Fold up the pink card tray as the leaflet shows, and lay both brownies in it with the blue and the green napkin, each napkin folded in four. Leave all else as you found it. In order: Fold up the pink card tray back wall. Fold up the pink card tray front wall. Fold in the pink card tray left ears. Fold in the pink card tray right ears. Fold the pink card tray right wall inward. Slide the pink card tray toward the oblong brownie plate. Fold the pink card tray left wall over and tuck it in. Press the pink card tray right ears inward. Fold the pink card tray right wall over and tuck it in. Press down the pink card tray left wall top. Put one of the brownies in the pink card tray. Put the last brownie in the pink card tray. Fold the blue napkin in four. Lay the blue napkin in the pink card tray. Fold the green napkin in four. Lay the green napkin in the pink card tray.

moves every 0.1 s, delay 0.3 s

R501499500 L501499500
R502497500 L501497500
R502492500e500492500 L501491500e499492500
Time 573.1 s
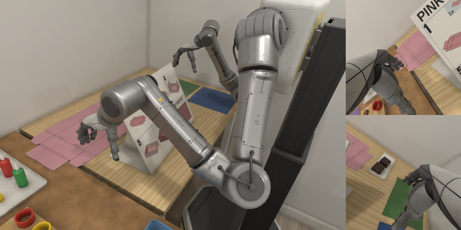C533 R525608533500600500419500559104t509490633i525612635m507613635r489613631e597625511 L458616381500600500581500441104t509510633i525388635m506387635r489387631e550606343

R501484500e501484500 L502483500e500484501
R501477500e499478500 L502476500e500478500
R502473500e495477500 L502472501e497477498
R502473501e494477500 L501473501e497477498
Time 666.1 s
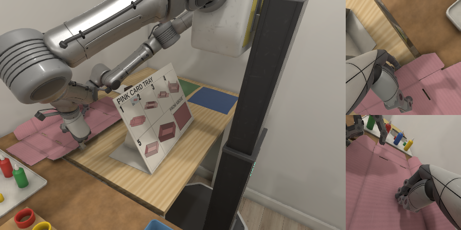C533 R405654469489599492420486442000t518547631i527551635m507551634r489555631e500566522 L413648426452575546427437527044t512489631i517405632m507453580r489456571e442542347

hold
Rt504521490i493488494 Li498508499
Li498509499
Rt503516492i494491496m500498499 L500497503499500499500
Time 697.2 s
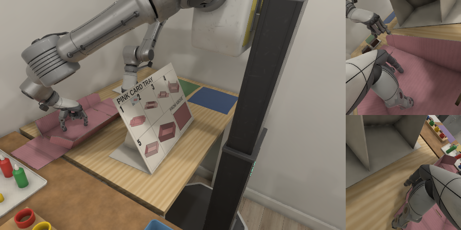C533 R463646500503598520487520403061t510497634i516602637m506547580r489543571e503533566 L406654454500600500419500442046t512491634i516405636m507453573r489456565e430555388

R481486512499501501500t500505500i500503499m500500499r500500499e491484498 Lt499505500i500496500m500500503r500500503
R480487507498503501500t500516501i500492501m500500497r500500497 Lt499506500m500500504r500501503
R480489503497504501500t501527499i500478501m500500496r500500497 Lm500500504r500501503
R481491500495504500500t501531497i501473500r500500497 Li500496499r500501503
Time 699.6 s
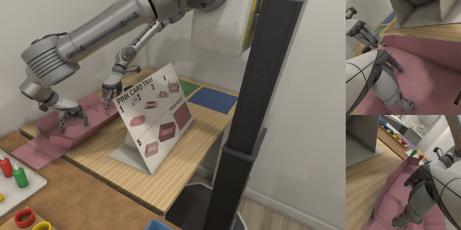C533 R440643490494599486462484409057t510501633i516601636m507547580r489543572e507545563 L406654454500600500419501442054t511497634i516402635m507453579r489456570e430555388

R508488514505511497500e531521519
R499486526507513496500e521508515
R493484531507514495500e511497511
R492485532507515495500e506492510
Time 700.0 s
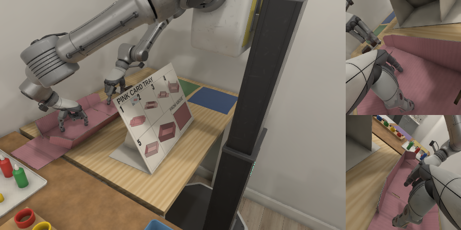C533 R444638495497600493449493414057t510501634i516601636m507547580r489543572e509539568 L406654454500600500419500442054t511497634i516402635m507453579r489456570e430555388

R487489529507515495500e500493504
R480496521505514496500e493498495
R475501517503514497500
R473503516502514498500
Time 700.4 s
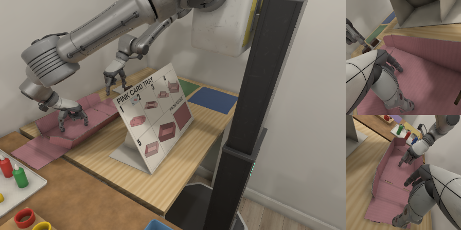C533 R441632508504600503432505426057t510501634i516601636m507547580r489543572e516540574 L406654454500600500419501442054t511498634i516402635m507453579r489456570e430555388

R474503516502514497500
R474503515502514497500
R473503516503514498500
R474503516503514498500
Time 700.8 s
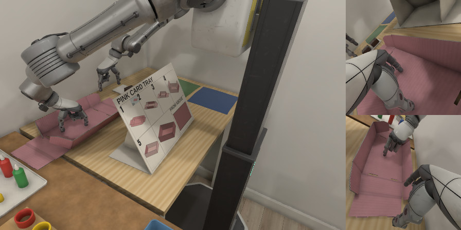C533 R430633516510599506419512442057t510501634i516601636m507547580r489543572e513541571 L406654454500600500419501442054t511498634i516402635m507453579r489456570e430555388

R481501512502511499500
R491500506
hold
hold
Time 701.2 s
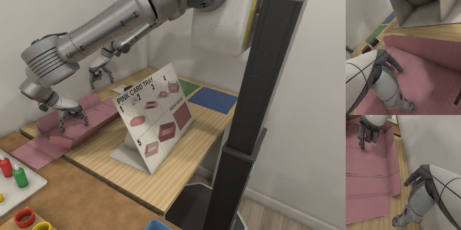C533 R419634522516598506410517460057t510501634i516601636m507547580r489543572e507542565 L406654454500600500419501442054t511498634i516402635m507453579r489456570e430555388

R502501500
R501513500500501501500
R501526499499502502500
R501533499499502502500e500521483
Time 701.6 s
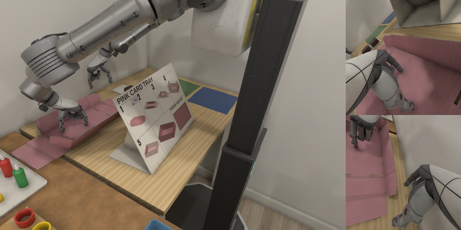C533 R418634523516598507409517462057t510501634i516601636m507547580r489543572e506543563 L406654454500600500419501442054t511498634i516402635m507453579r489456570e430555388

R503530499499501502500
R512515497
R521498495
R523489492500498501500
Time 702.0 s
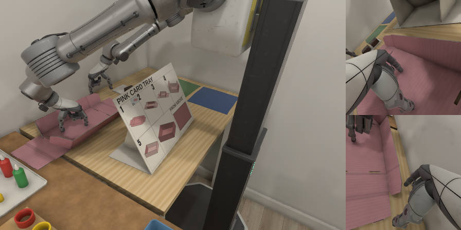C533 R418645523514599505408515464057t510501634i516601636m507547580r489543572e506549559 L406654454500600500419501442054t511497634i516402635m507453579r489456570e430555388

R521489489500494501500
R517491486499492502500
R514493485498491503500
R510494483497489504500i501499499
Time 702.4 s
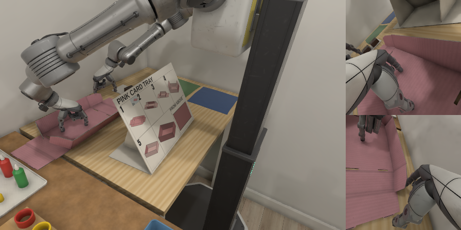C533 R425645520513599505408514462058t510501634i516602636m507547580r489543572e512552562 L406654454500600500419501442054t511498634i516402635m507453579r489456570e430555388

R506495485497489504500
R503496490499493502500
Ri501501500
R501499499
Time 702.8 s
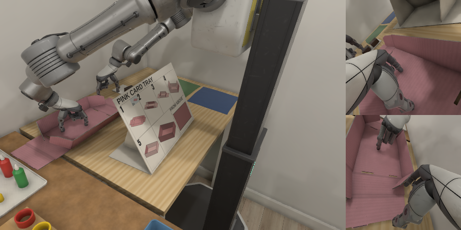C533 R429642514507600504414508449057t510501634i516600635m507547580r489543572e515551566 L406654454500600500419501442054t511498634i516402635m507453579r489456570e430555388

hold
R502501500499499500500i501501500
R504507497498496502500
R506513493497492503500
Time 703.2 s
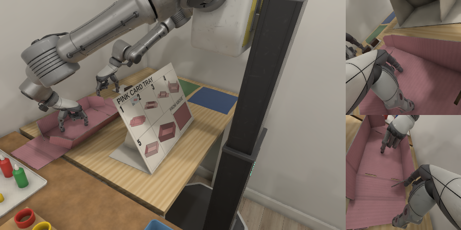C533 R430641512506600504416507446057t510501634i516600635m507547580r489543572e515551566 L406654454500600500419501442054t511498634i516402635m507453579r489456570e430555388

R504512490496489505500i500502500e492497495
R499505488495487506500i500502501
R495502487494485507500
R492501485493485506500
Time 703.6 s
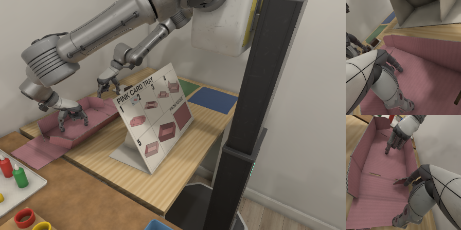C533 R431645510503600501421503439057t510501633i517601635m507547580r489543572e515552566 L406654454500600500419501442054t511498634i516402635m507453579r489456570e430555388

R490501488493488505500e439445461
R486499496495491505500i500500499e445452453
R486497498497491504500e464475457
R487499494496491503500i499500499e481500464
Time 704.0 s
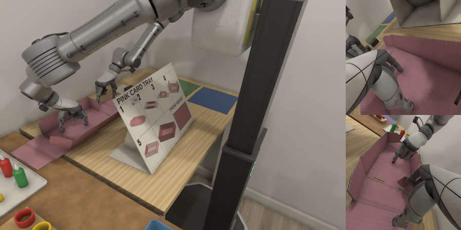C533 R427647503494599491435489424058t510501634i517602636m507547580r489543572e505543562 L406654454500600500419501442054t511498634i516402635m507453579r489456570e430555388

R491500494497492501500i499501500e491510475
Ri499502500e496509487
hold
hold
